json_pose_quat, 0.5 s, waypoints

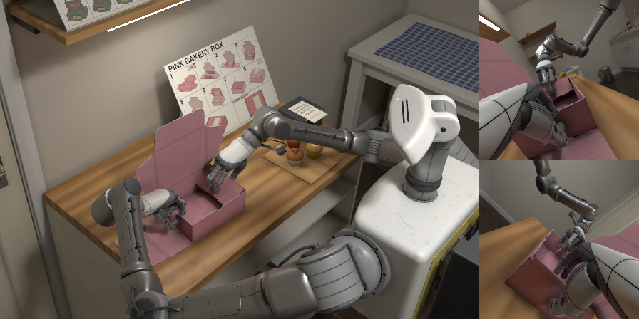R 638 -65 917, 21 25 -95, 4 96 26, 45, tips 14 21 134, 26 82 135, 7 83 135, -11 44 67. L 634 116 900, -17 -39 -90, -5 92 -39, 0, tips 19 -44 122, 19 -60 124, 7 -48 68, -11 -47 60. Base. Camera -237 875 2040, 51 -59 -62, -74 -67 3
{"right": {"position": [0.638, -0.065, 0.917], "rotation": [0.104, 0.033, 0.986, 0.129], "gripper": 0.045, "thumb": [0.014, 0.021, 0.134], "index": [0.026, 0.082, 0.135], "middle": [0.007, 0.083, 0.135], "ring": [-0.011, 0.044, 0.067]}, "left": {"position": [0.634, 0.116, 0.900], "rotation": [0.090, 0.005, -0.976, 0.199], "gripper": 0.000, "thumb": [0.019, -0.044, 0.122], "index": [0.019, -0.060, 0.124], "middle": [0.007, -0.048, 0.068], "ring": [-0.011, -0.047, 0.060]}, "base": [0.000, 0.000, 0.000]}

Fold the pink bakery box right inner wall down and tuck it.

{"right": {"position": [0.639, -0.069, 0.910], "rotation": [0.105, 0.029, 0.990, 0.087], "gripper": 0.023, "thumb": [0.011, 0.030, 0.133], "index": [0.025, 0.077, 0.134], "middle": [0.007, 0.078, 0.135]}, "left": {"position": [0.634, 0.116, 0.897], "rotation": [0.094, 0.005, -0.975, 0.200], "gripper": 0.001, "thumb": [0.022, -0.053, 0.119], "index": [0.021, -0.050, 0.119], "ring": [-0.011, -0.046, 0.060]}}
